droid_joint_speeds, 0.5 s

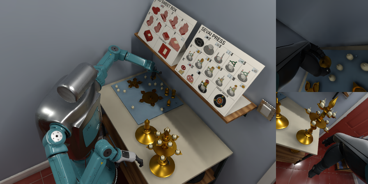R joints 67 45 -30 129 66 -103 34, 462 -194 248, 0 0 -100, 90 43 0, 96, tips 15 -12 123, 21 106 124, 4 106 125. L joints 108 98 -114 95 49 -80 102, 345 687 78, 0 1 -100, 9 -100 -1, 40, tips 15 -18 124, 25 -73 125, 6 -74 125. Torso joints 245. Base. Camera 697 -719 1347, -23 67 -71, 95 32 -1

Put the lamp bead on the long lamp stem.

[0.00, 0.00, 0.00, 0.00, 0.00, 0.00, 0.00, 0.00, 0.000, 0.000, 0.000, 0.000, 0.000, 0.000, 0.000, 0.000, 0.000, -0.02, -0.22, 0.20, 0.54, 0.07, -0.47, 0.31, 0.73, 0.000, 0.000, 0.000, 0.000, 0.000, 0.000, 0.000, 0.000, 0.000, 0.000, 0.000, 0.000, 0.000]
